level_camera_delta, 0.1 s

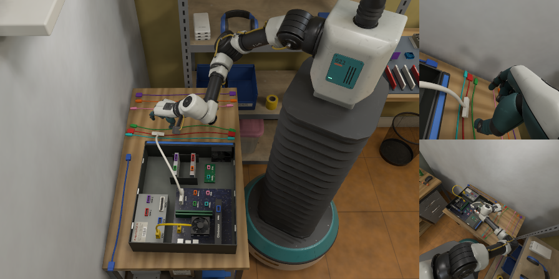R -191 1084 884, -18 96 21, -91 -25 35, 40, tips 15 9 124, 15 84 125, 6 44 74, -10 40 66, -22 39 60. Base. Camera 1215, 0 81 59, 100 0 0

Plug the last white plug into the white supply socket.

R487512516512478489499t500500500i500500500m500500499r500500500l500500500
